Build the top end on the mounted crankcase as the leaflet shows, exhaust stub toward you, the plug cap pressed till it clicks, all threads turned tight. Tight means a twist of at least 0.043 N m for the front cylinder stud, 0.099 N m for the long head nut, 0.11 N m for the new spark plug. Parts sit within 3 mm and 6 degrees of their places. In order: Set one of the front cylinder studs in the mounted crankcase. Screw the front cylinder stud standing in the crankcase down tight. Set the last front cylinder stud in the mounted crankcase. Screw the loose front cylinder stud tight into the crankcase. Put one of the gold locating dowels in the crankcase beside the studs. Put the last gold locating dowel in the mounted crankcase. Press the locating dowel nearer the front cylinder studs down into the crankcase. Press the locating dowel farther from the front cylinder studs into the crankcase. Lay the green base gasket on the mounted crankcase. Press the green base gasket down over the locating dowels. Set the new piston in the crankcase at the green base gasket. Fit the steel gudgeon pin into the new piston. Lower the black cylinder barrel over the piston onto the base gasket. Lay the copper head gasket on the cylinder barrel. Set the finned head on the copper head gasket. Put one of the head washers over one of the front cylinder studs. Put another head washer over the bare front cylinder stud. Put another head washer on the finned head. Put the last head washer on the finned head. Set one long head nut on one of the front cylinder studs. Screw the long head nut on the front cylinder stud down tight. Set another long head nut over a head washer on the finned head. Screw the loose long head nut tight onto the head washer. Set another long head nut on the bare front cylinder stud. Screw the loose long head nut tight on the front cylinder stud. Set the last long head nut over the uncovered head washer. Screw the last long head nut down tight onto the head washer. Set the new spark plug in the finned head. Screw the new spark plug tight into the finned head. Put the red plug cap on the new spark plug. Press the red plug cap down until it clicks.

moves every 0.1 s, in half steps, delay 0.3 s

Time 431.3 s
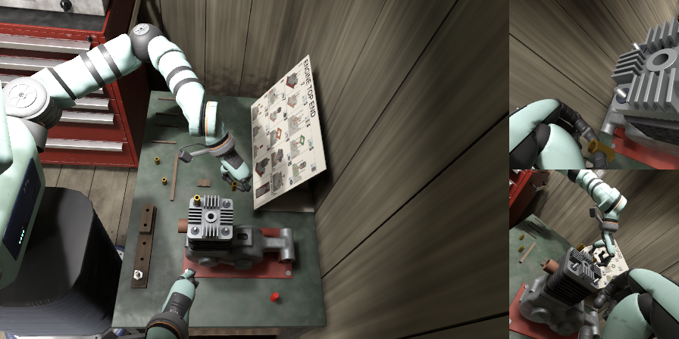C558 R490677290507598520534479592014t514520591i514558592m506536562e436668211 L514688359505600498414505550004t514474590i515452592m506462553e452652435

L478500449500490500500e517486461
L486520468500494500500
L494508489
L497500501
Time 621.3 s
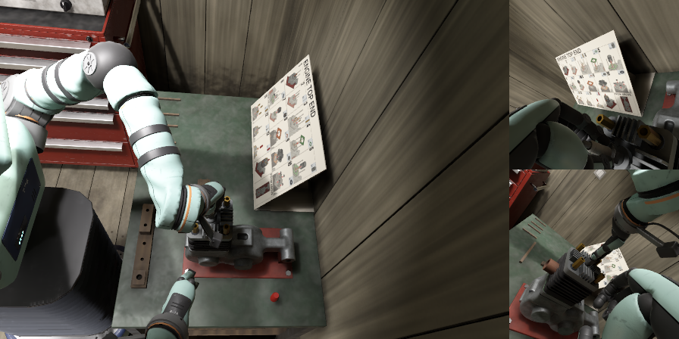C558 R490677289507598520534479592014t514520591i514558592m506536562e436668211 L500679336499600500461500408007t512473605i521453606m506453606e448619376

L498498499500618500500t500486495i498508497m500504498
L497496501500618500500i498509497m500504498
L497496501498620499500
L497496501498610499500t499488496
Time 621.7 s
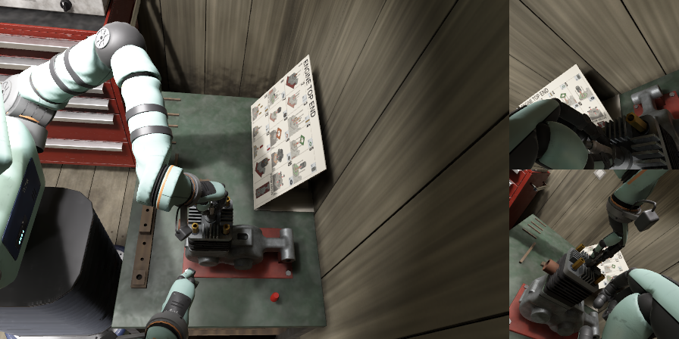C558 R490676290507598520534479592014t514520591i514558592m506536562e436668211 L500679336500600501407500464003t514470604i520453606m505456604e454626401

L497496501498568499500
hold
Lt498490497i498508497m500503499
L496496500500500500500t498491497i498507497m500502499
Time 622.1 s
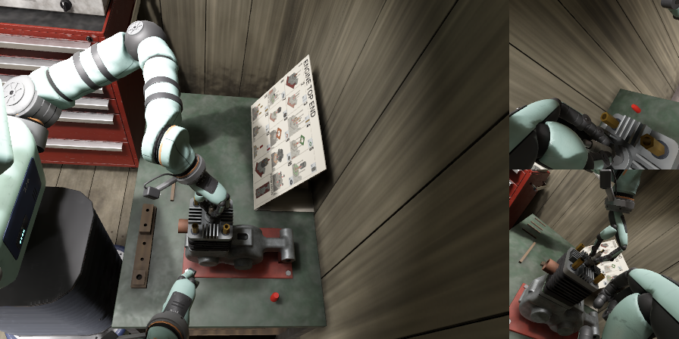C558 R491677290507598520534479592014t514520591i514558592m506536562e436668210 L500679336500600500410500543003t514470604i521453606m505456604e457642418

L496496500500508500500t498489496i498508496m500503498
L496496500502550501500t499487495i497509496m500504498
L496496500501592503500
L495496502499612502500t499488496
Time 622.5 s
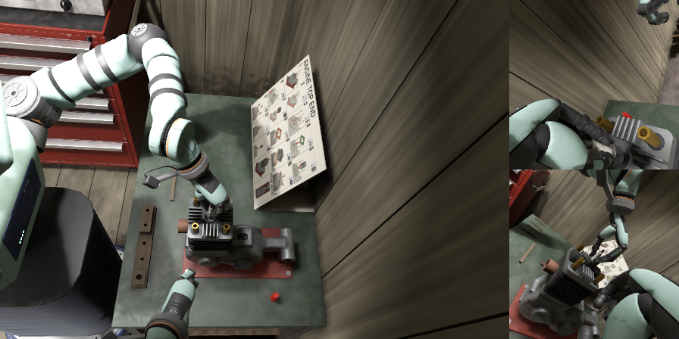C558 R490677290507598520534479592014t514520591i514558592m506536562e436668210 L500679336501600500412500548003t514470604i521454606m505455605e457642419

L495496502498616499500
L495498502500618500500
L495498502501614498500
L493496501499590497500
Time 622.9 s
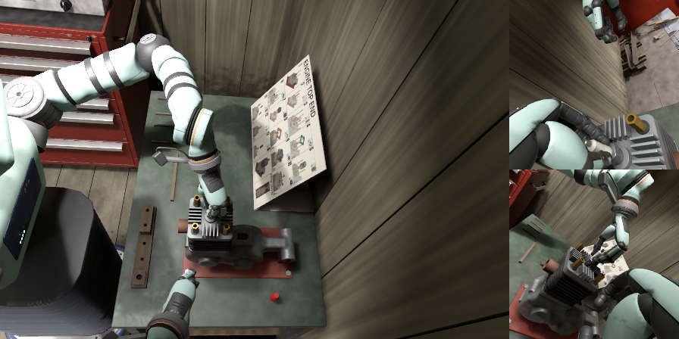C558 R491677290507598520534479592014t514520591i514558592m506536562e436668210 L500679336499600500462499593003t513469604i520453606m505455605e462656420

L492496503498564499500
L494496504500552500500
L492494503503550499500e513506434
L492496503503524497500t499493498i499506498m500502499e511548444
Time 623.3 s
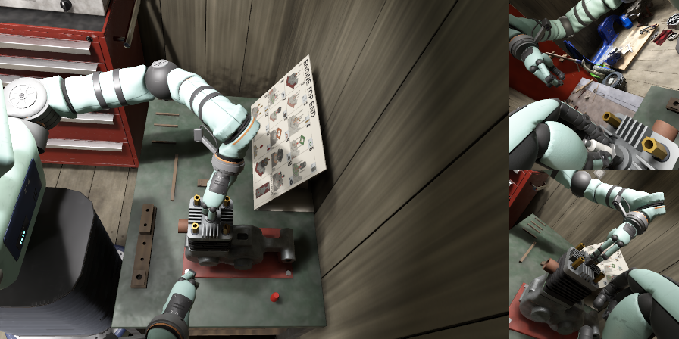C558 R491677289507598520534479592014t514520591i514558592m506536562e435668210 L500679336500600499535501594003t513470604i520453606m505455605e466661407

L494498504503458499500t500499500i500501500m500501500
L496498505503402499500t501500500i500499500m500499500e493550558
L495498507503384499500t501501500i500497500m500498500
L497498503500380500500t501502500i500497500m500498499
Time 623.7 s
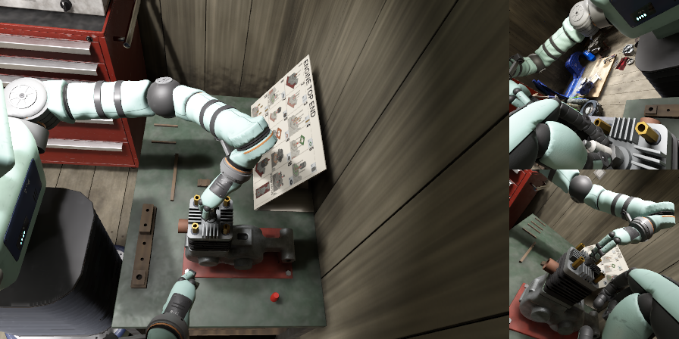C558 R491677289507598520534479592014t514520591i514558592m506536562e436668211 L500679336500600500555501584003t512471604i520454605m505455605e468668401

L497498501498380499500t501503500i500496500m500499499e485486555
L497496501498382499500t500504500i500494500m500495499
L497496501498382499500m500495500
L497496501499382497500t500502500e494422489
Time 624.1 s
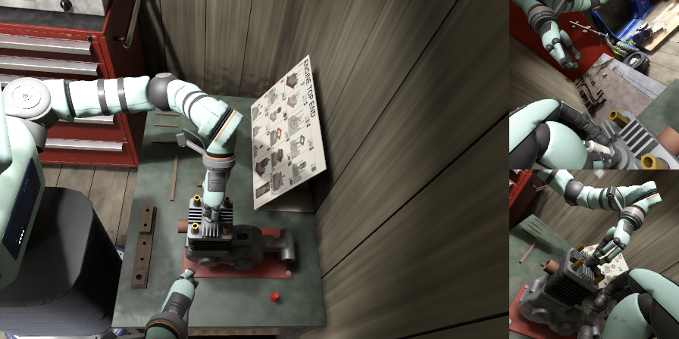C558 R490677290507598520534479592014t514520591i514558592m506536562e436668210 L500679336499600501472499596009t512472605i520451606m505450606e464670416

L497496501501384498500
L498496499500384500500t500494500i500506500m500505500
L500496500500382500500
L499496502501382498500i499506500m500505500
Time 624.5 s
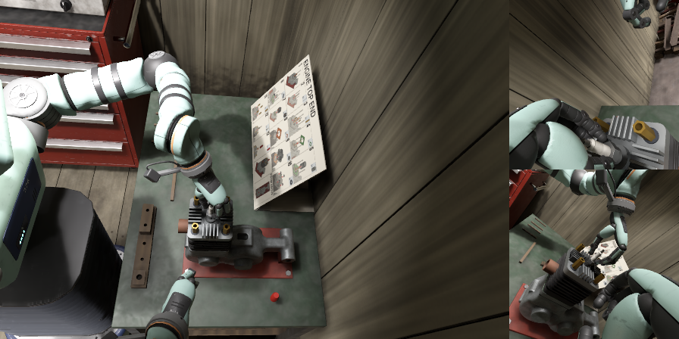C558 R490676290507598520534479592014t514520591i514558592m506536562e436668211 L500679336499600500408499539017t513475605i520446606m505446605e463653414

L497496501501382498500t500497500i499507500m500505500
L496498500503384499500t501500500i500506500m500505500e451414372
L497498503503386499500i500502499m500505500e437428357
L498494504499416497500t501497499i499504499m500500499e448458388
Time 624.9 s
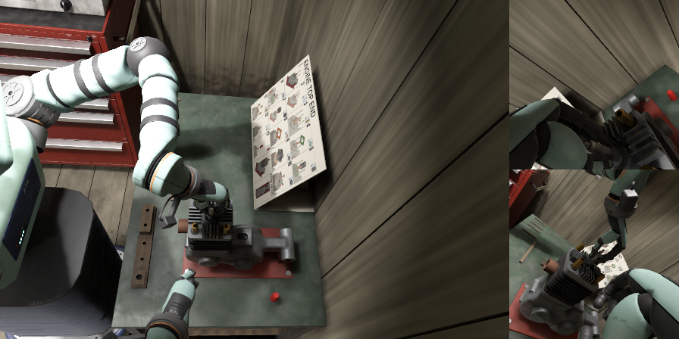C558 R490677289507598520534479592014t514520591i514558592m506536562e436668211 L500680336499600500412499453008t512472605i520451606m505451605e457630394

L499494502499504497500t501490497i498505498m500500499
L497496503498582499500t502485495i498508497m500503497
L496498505497612501500t502484495i498509497m500507497
L497498503500618500500t500485495
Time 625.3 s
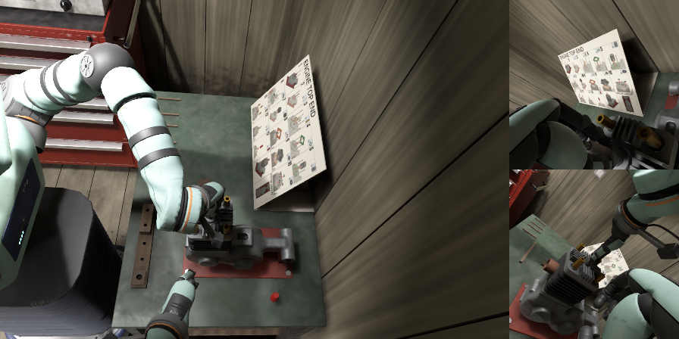C558 R490677289507598520534479592014t514520591i514558592m506536562e436668211 L500679336500600500459500409006t512472605i520454606m505453606e448619376

L497496503500618500500
L497496501498618499500
L497498501498620499500t498486495
L497498503500618500500
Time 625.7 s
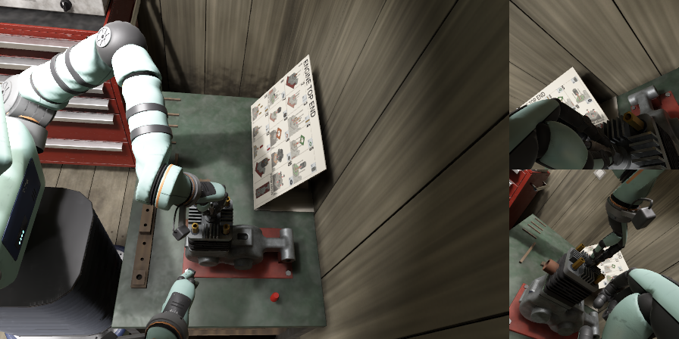C558 R490676290507598520534479592014t514520591i514558592m506536562e436668211 L500679336500600501405500468003t514470605i521454606m506453605e454626402

L497496503500618500500
L497496503497618501500
L497498503497618501500
L497496503498618499500e530574471
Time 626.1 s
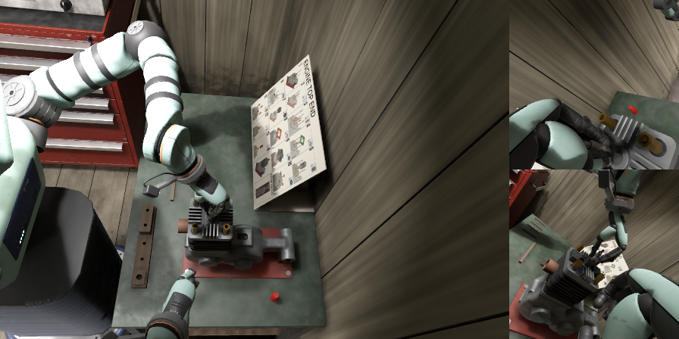C558 R491677290507598520534479592014t514520591i514558592m506536562e436668210 L500679336500600501415499553003t513469605i521454606m506453605e458645420

L497496503500618500500
L497498503500610500500m499508496
L497496501498584499500
L497496503498560499500
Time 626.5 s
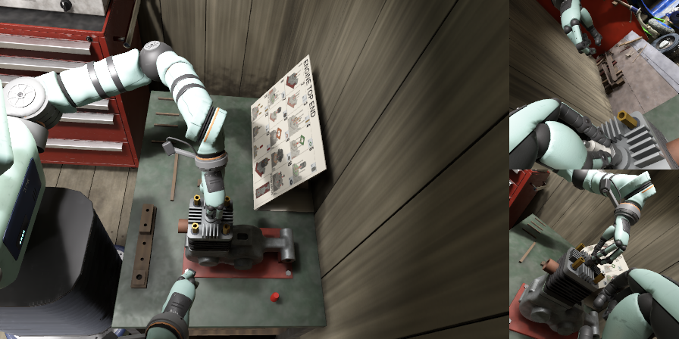C558 R491677290507598520534479592014t514520591i514558592m506536562e436668210 L500679336500600501488499599003t512469604i521455606m506452606e464659416

L497496503500552500500
L495494502503550499500t500487495i498507497e512518431
L495496502503506499500t500494498i499503499m500504498e510554461
L497498501503436499500t501500500i500499500m501500500e500560526
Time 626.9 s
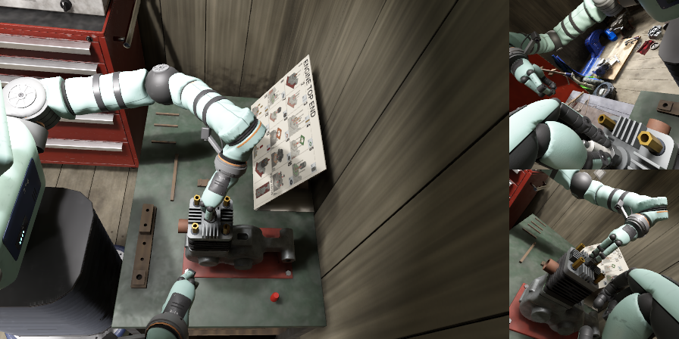C558 R490677289507598520534479592014t514520591i514558592m506536562e436668210 L500679336500600499547501588002t512469604i520455606m505452605e467660404

L497496503501394498500t500501500i500498500m500498500
L498496504498384499500t501501500i500497500m500498500
L499498502498382499500t501502500i500497500m499498500
L500498500498382499500t500503500i500496500m500498499e486476548
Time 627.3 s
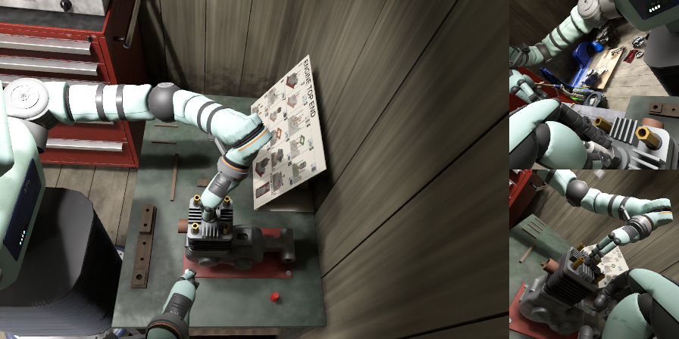C558 R490677289507598520534479592014t514520591i514558592m506536562e436668211 L500679336500600501531499595004t511471605i520456606m505452606e467671407

L499496502498382499500t500505500i500490500m500494500
L497498501498384499500t500503500i500490499m500496500
L496496500498384499500t501502500i499494499m500498500e494418478
L496496500500382500500t501498500i499501500m500501500
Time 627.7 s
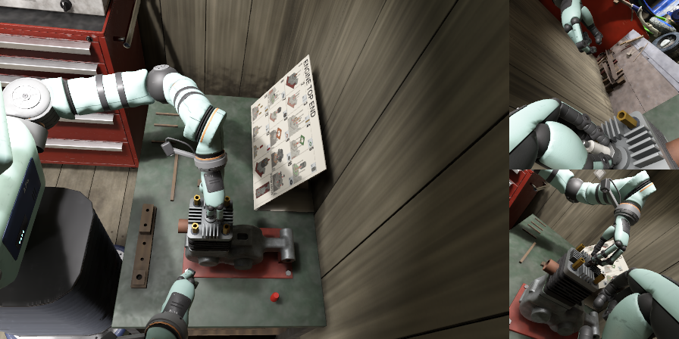C558 R490677290507598520534479592014t514520591i514558592m506536562e436668211 L500680336500600501446499584010t512473605i521451606m505449605e464665418

L498496499500382500500t501493500i500504500m501506500
L500496500500382500500t500494500i500504500
L499496502500382500500t500494500i500505500m500506500
L497496503500384500500t500499499i500505500m500501499
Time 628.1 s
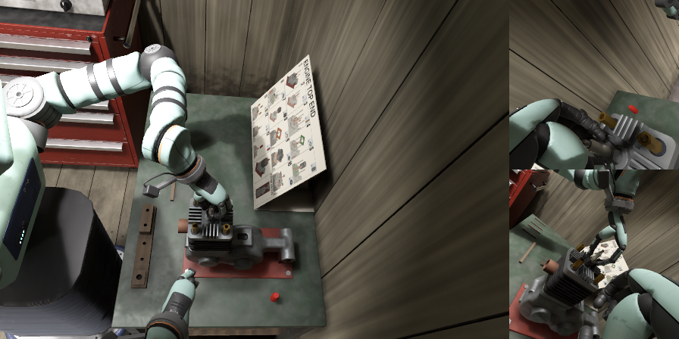C558 R490676290507598520534479592014t514520591i514558592m506536562e436668211 L500680336499600500401499511016t512474605i520445605m505446606e462644409

L495498502502384501500t501499499i500505500e450422368
L497498503502382501500i500506500e436438350
L499492502499444497500i500505500e457464414
L500494500499540497500t501496499i499501499m500502499
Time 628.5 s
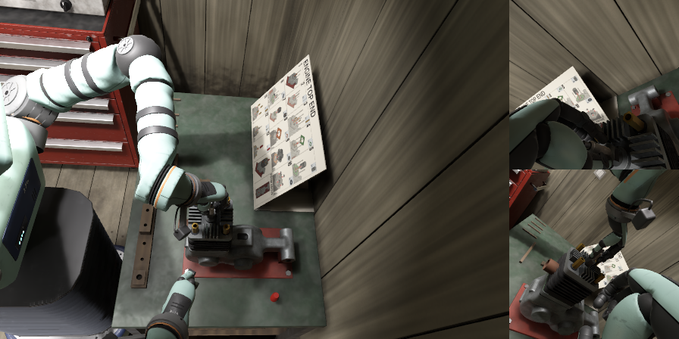C558 R490677289507598520534479592014t514520591i514558592m506536562e436668211 L500680336499600500429499430009t512472605i520450605m506449606e453624385

L497498507500600500500t501492498i499503498m499504499
L497498507498616499500t501489497i499503498m499505498
L497496503498618499500t501488496i499504498m499505498
L497496503500618500500t499488496i499505498
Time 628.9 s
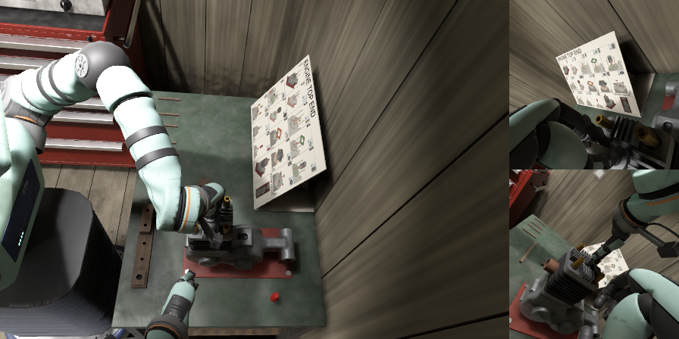C558 R490677289507598520534479592014t514520591i514558592m506536562e436668211 L500680336499600500438500421006t513471604i520454605m506450605e449619385

L498496504500618500500t498489496i498506498
L498496504498618499500m500504498
L498496504498618499500
L498496504498618499500t497490496
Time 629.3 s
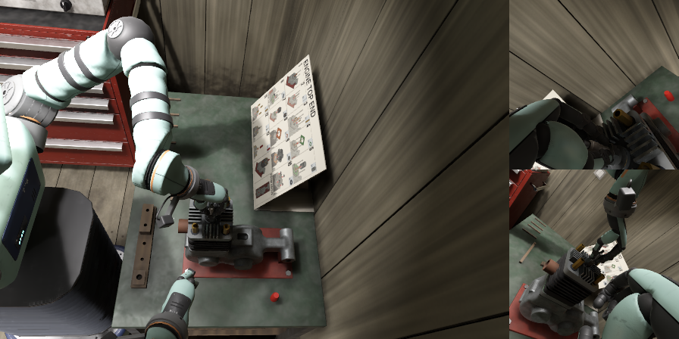C558 R490677290507598520534479592014t514520591i514558592m506536562e436668211 L500680336499600501400499499003t515468604i520453605m504452604e456632410

L498496504498618499500
L500496504498616499500
L499496502497588501500
L499496502497540501500t496490496
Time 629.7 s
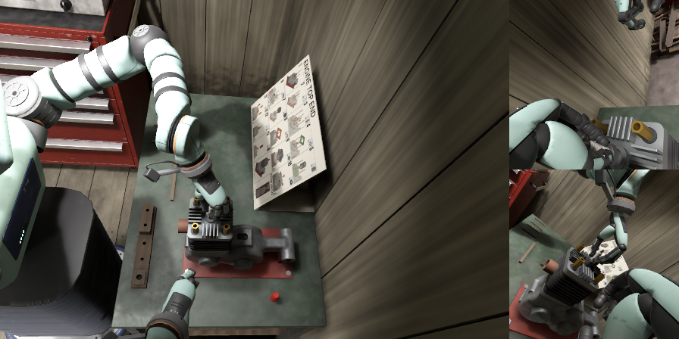C558 R490677290507598520534479592014t514520591i514558592m506536562e436668210 L500680336500600501436499577003t515468604i519453605m504452604e459650422

hold
hold
L498496504500550500500
L498494504500594500500t495494498i500503499m501503499
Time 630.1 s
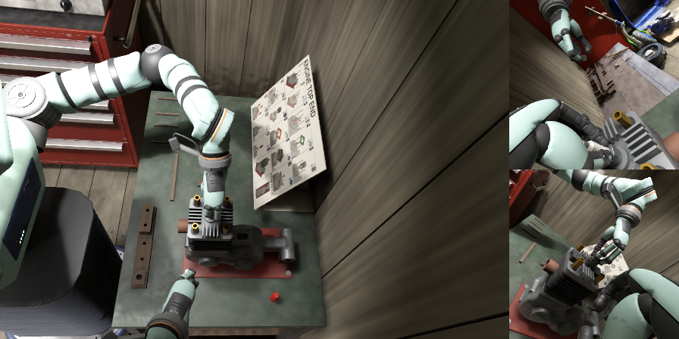C558 R490677290507598520534479592014t514520591i514558592m506536562e436668211 L500680336500600500481500598003t515469604i519453605m504452604e462657419

L497496501500588500500i500504498
L497496501500566500500t496492497m500505498
L497494501500554500500t497490496i499504498
L494494499501552498500m500506497e513518434
